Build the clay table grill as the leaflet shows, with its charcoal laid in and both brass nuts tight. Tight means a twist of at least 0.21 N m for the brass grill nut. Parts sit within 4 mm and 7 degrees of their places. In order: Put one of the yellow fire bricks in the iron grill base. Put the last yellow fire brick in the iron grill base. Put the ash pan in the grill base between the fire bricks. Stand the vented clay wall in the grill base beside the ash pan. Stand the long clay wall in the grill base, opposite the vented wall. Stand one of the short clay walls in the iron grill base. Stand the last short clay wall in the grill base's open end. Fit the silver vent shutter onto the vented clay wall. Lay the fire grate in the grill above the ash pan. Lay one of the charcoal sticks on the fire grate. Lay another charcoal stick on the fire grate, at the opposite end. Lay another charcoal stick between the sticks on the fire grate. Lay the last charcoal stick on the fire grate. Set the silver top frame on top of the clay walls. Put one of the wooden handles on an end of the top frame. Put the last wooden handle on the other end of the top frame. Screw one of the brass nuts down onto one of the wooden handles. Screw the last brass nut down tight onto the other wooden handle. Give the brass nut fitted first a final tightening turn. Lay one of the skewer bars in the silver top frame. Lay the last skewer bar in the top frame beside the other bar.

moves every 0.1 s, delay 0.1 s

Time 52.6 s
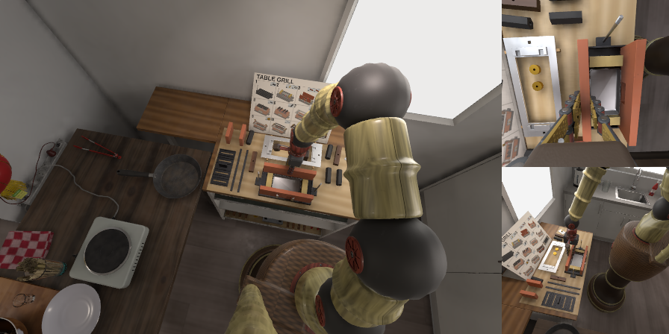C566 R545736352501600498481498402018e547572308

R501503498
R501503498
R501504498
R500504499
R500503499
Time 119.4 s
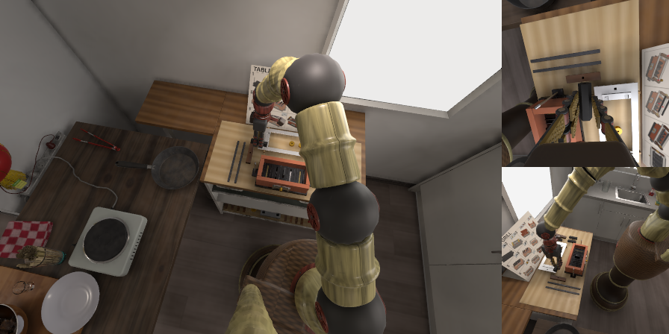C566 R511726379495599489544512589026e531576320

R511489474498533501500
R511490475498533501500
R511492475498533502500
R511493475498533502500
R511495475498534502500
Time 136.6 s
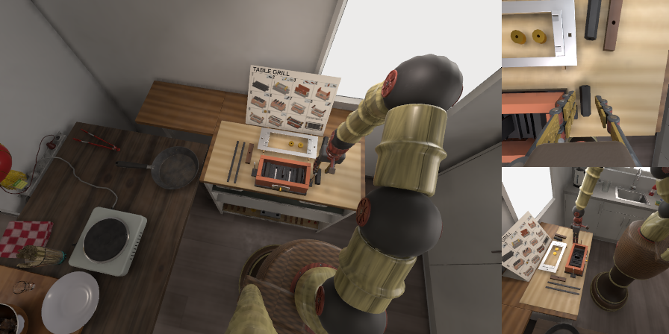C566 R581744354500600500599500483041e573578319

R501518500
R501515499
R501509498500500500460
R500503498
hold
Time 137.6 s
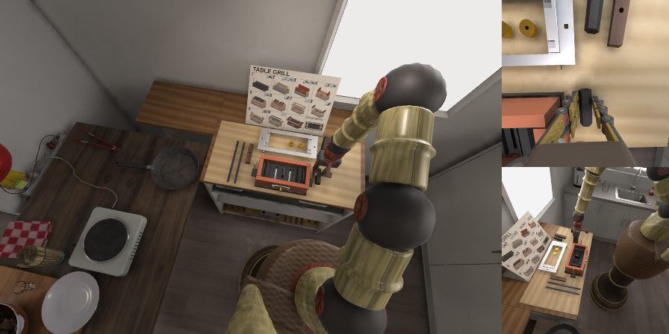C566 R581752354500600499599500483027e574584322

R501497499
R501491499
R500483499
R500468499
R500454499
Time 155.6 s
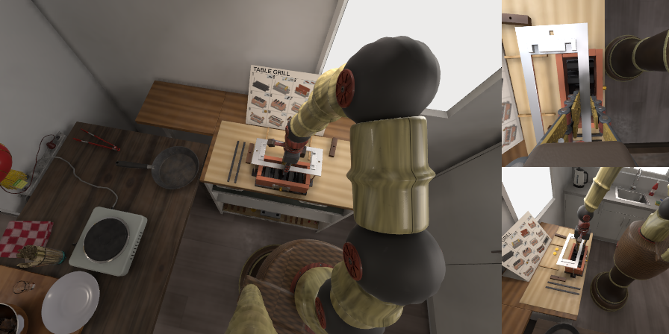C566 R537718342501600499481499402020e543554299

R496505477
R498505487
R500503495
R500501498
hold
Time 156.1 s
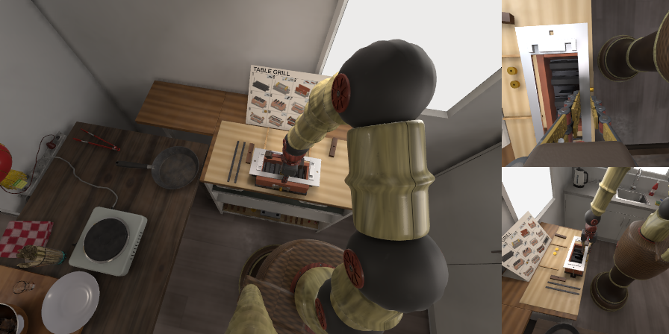C566 R535722336501600498481498402020e541555299

R500498498
hold
hold
hold
hold
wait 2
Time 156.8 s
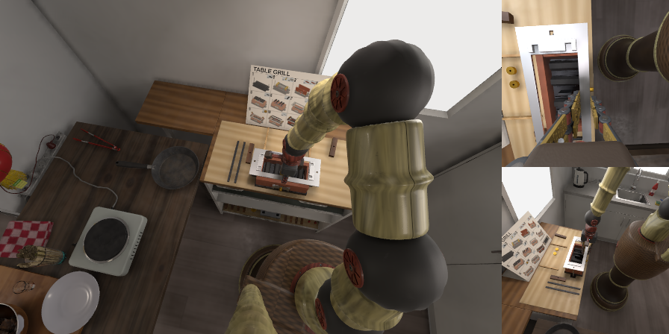C566 R535722336501600498481498402020e541555299

R501498498503499500500
R502499498505499500500
R501500498
R501502499
R501503499
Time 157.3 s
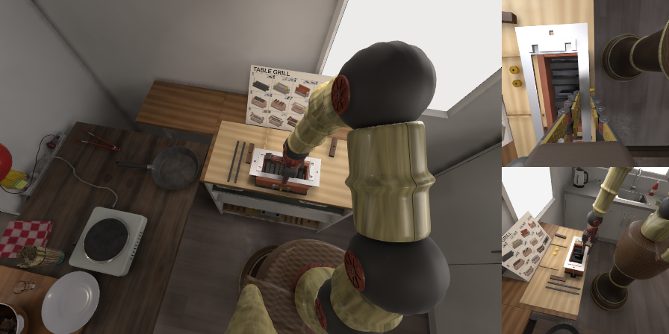C566 R536723336501600502482502402020e541556299

R501504499
R500503499
R500503499
hold
hold
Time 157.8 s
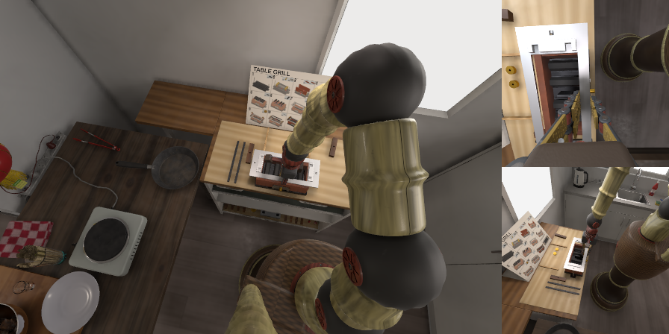C566 R536726336501600502481502402020e541558301

hold
R501504498
R501510498
R501514498
R501513499
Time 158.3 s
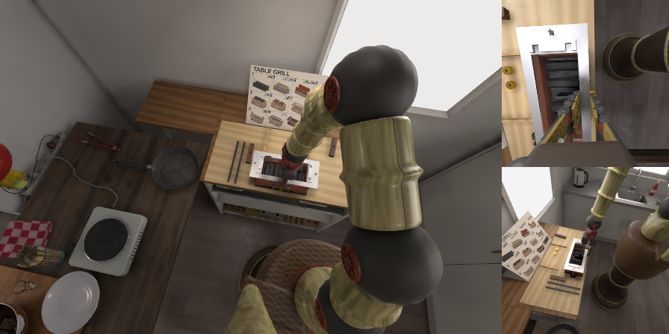C566 R536730336500600502481502402021e541561303

R500510499501500499500
R500506499501500499510
R500501498501500500508
hold
R501499498
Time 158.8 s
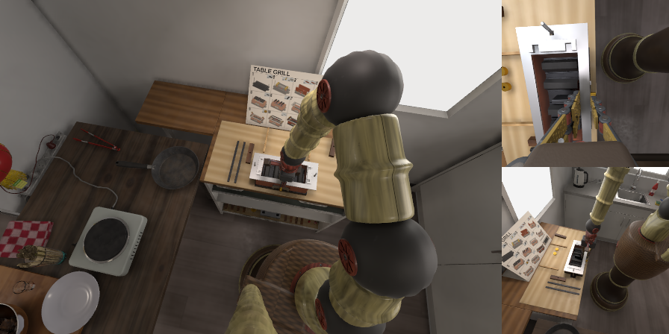C566 R536734336501600502481502402020e540564306

hold
hold
hold
R500493499
R500488499500500500509
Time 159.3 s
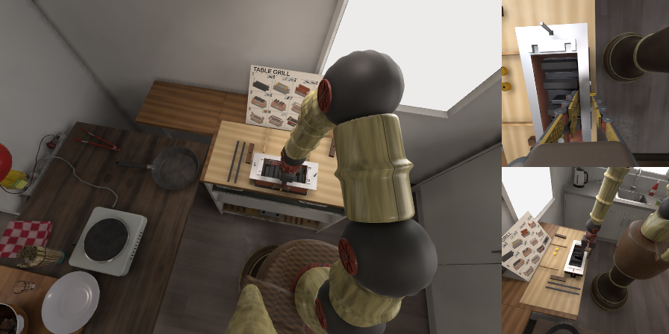C566 R536733336501600502481502402029e540563305

R497485503500496500500
R493484508500490500500
R486482518500482500500
R479481527499474500500
R474481533499468500500
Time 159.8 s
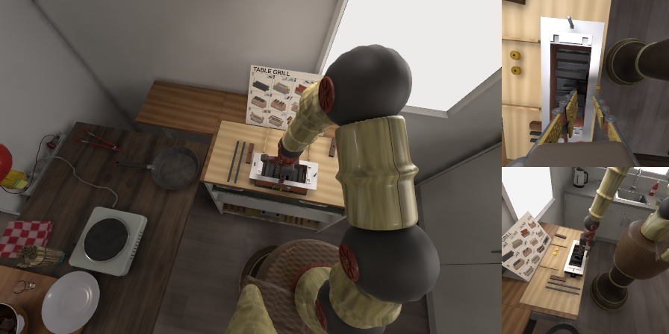C566 R530725343501600502506502400038e537559303

R472482535499465500500
R471484536500464500500
R471487536500463500500
R471491536500463500500
R471496537500463500500
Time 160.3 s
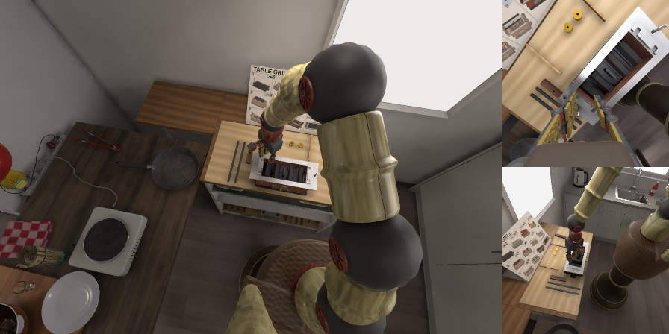C566 R515718362500600501565500424038e531562306

R471504536500464500500
R472511535500465500500
R476522529500470500500
R481529524501475500500
R488536514501483500500
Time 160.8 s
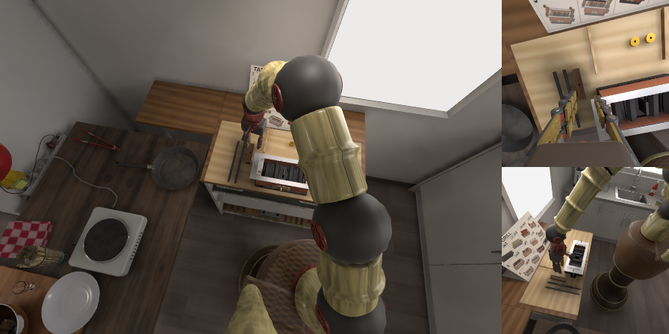C566 R501727379501600499596499472038e523576316

R494537508502490501500
R498533502
R500524499501499501500
R501514498
R501507498
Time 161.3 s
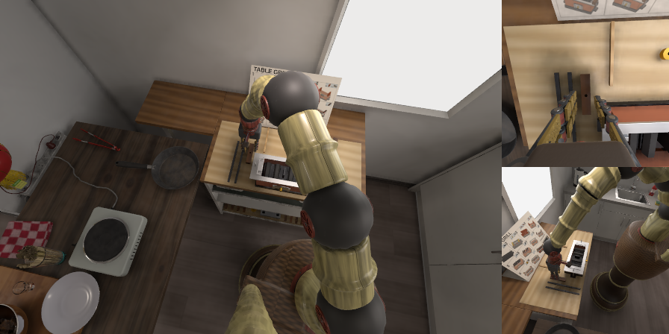C566 R499743381500600499598500482038e520589322

R501503499
hold
hold
hold
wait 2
R501503498
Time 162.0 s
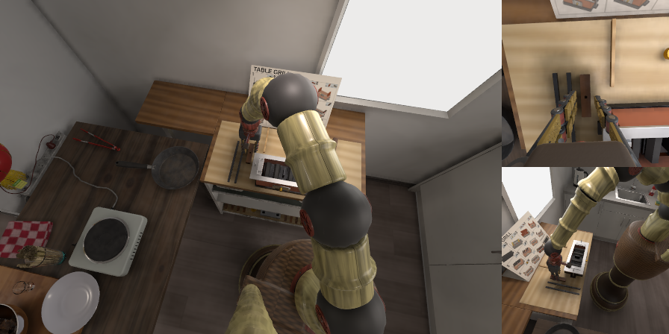C566 R499744381500600500598500481038e520590322

R501508498500500499500
R501514498
R500514500
R501512498
R501507499500500500462
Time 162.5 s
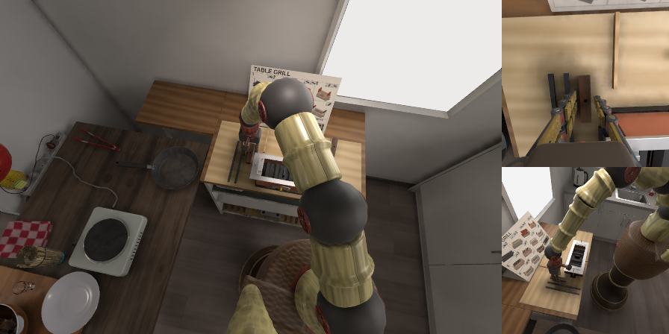C566 R500751381501600499598499481038e519595324

hold
hold
hold
hold
hold
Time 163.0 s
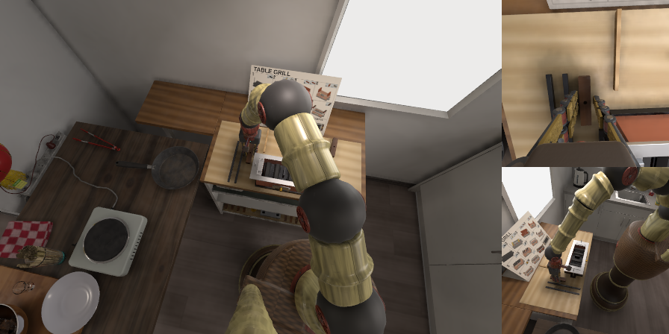C566 R499752381501600499598499481025e519596324

hold
hold
R500497498
R500492498
R501484499
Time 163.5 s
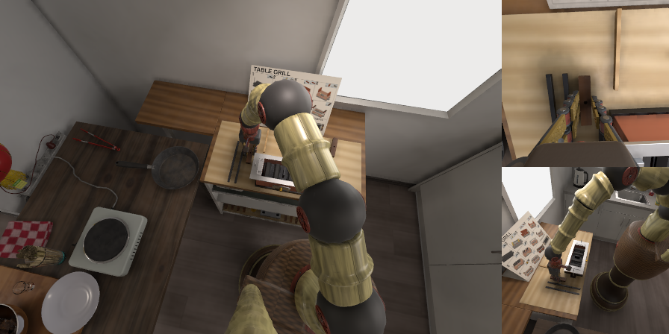C566 R499751381501600499598499481023e519595324

R501471499
R501458497
R501447493
R503442488500500500500
R504446481
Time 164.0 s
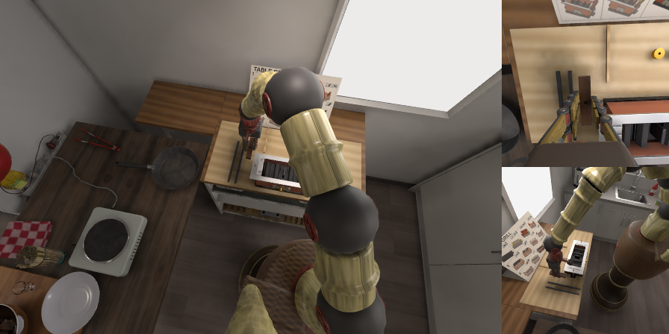C566 R500727378501600501598499481023e522578316

R506454474
R507468467499500500500
R508479463
R508492461
R507500465
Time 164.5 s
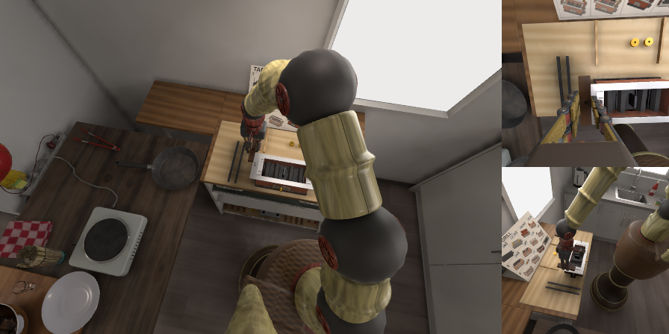C566 R504715362500600500598500481023e525562304

R506506474
R504508484
R502506493
R501505496
R501502498
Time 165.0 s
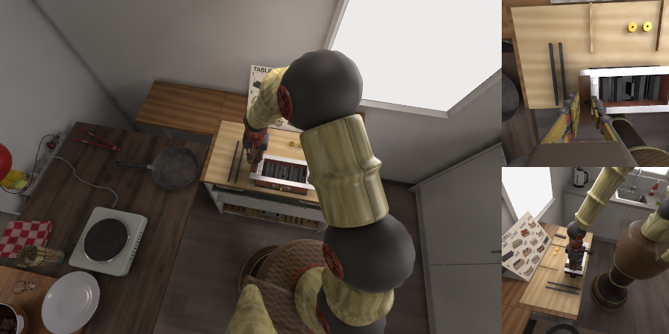C566 R505719356501600500598499481023e525562303

hold
hold
hold
hold
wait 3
R501499498
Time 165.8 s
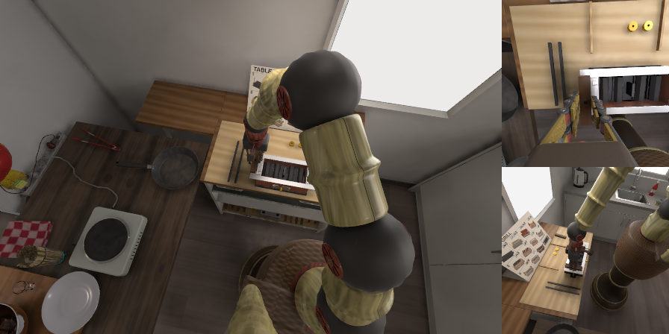C566 R505720356501600500598499481023e525562303

R501499498501501500500
R501500499
R501501499
R501503499
R501503499
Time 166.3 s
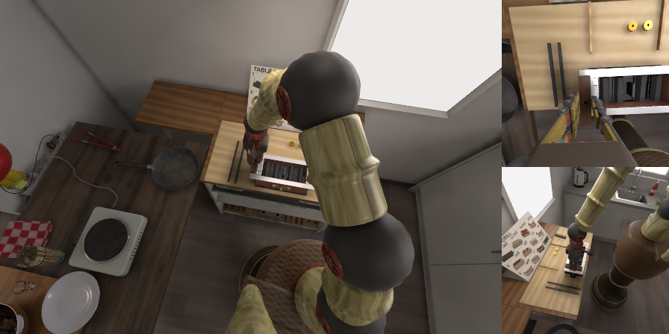C566 R505721356501600500598499481023e525563304

R501504498
R501504498
hold
hold
hold
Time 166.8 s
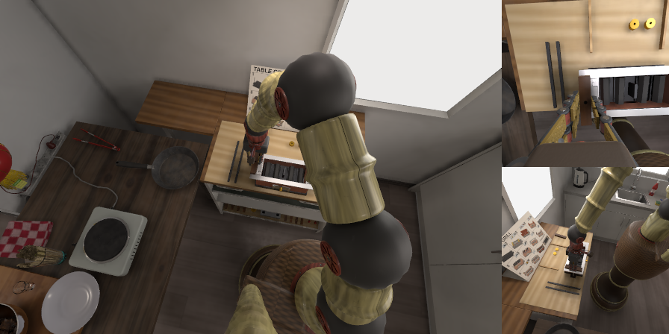C566 R505723356501600500598499481023e524564304

hold
R500504499
R500509499
R500512498
R501511499
R501509498
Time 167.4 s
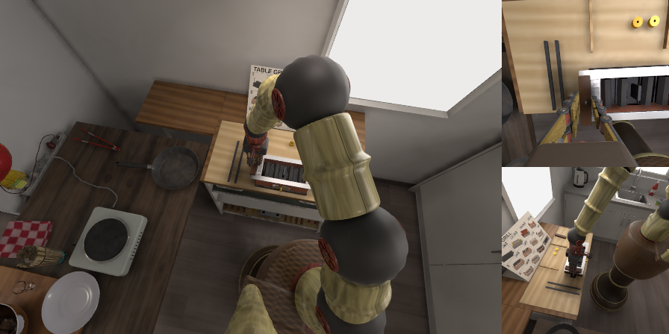C566 R505729356501600500598499481023e523567307

R501505498500500500510
R500500498501500500509
R501499498
hold
R501499499500500500500
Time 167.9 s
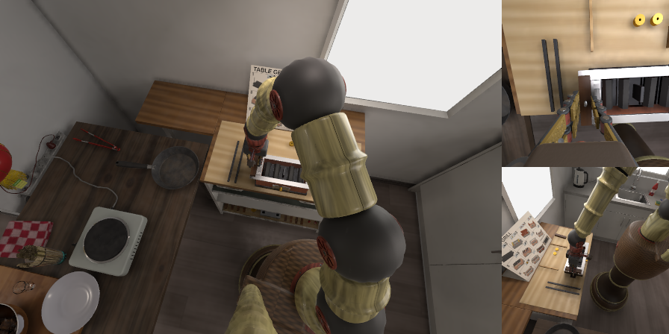C566 R505730356501600501598499481029e523569308

hold
R501497499
R501491498
R501483499500500500506
R506475501
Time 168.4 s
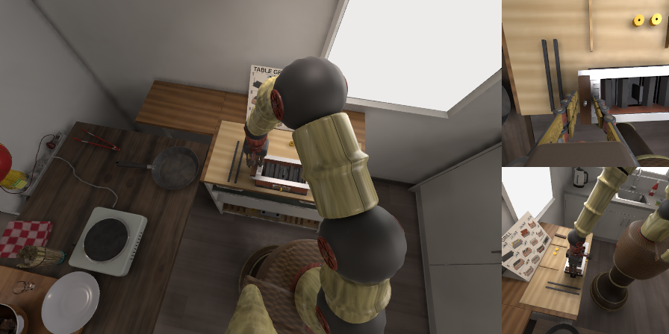C566 R505727356501600501598499481032e524566306

R515471503
R529474508500501500500
R542480514500502500500
R554490517
R561498520500502500500
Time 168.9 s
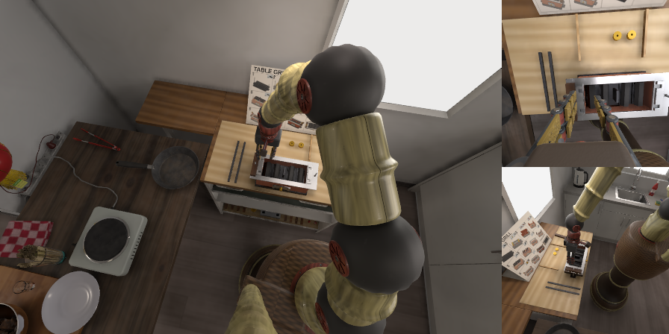C566 R522716362500600501598500479038e535560304

R563505520500502500500
R563509520500502499500
R562512519500502499500
R561514519500502499500
R561516519501502499500
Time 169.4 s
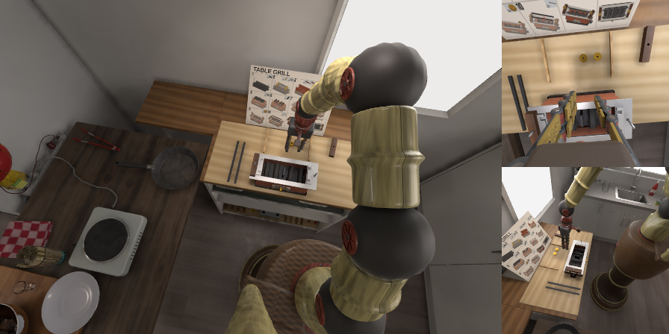C566 R553722373499600499597500475038e553567312

R561518519501502499500
R561519519501502499500
R561520519501502499500
R559521519500502499500
R557522518500502499500
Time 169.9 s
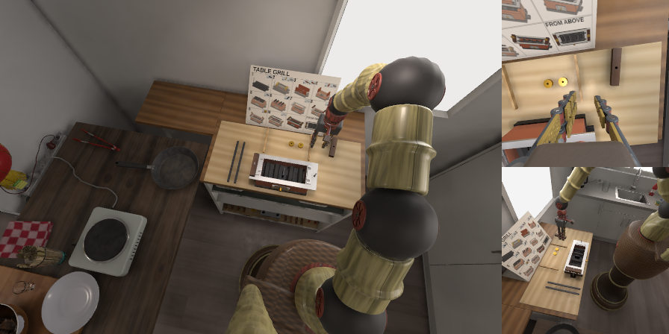C566 R584733384499600499596501472038e571581320

R550521516501502499500
R542519513
R531515509501501499500
R521511506
R510508503
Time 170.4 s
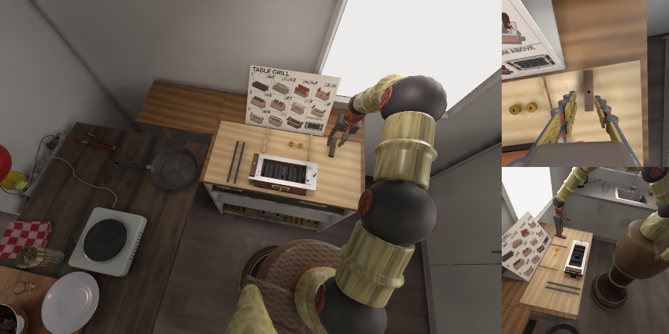C566 R603742390499600499595501469038e582594323

R503505500
R500502499
R500501499
hold
hold
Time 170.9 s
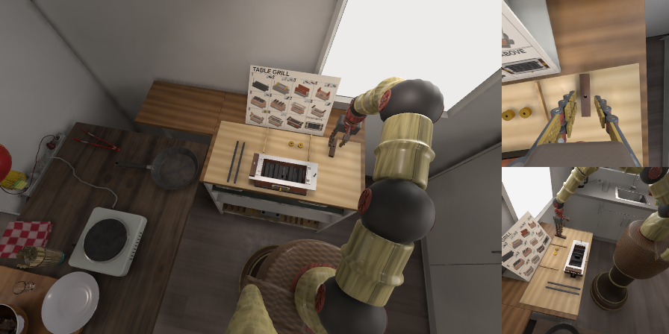C566 R604744391500600499595500469038e583596324

hold
hold
R500503498
R500508499
R501514499
R501515500
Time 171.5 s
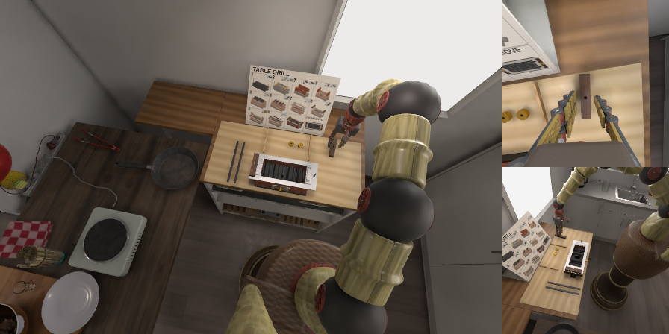C566 R604748391500600500595500469038e583599325

R501513498
R500507498500501500462
hold
R500499498501500500500
hold
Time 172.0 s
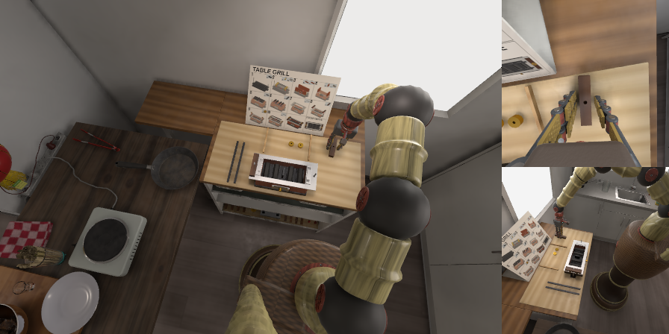C566 R604752391500600500595500469029e583602326

hold
Re502504509
Re502504509
Re501504508
R500497499
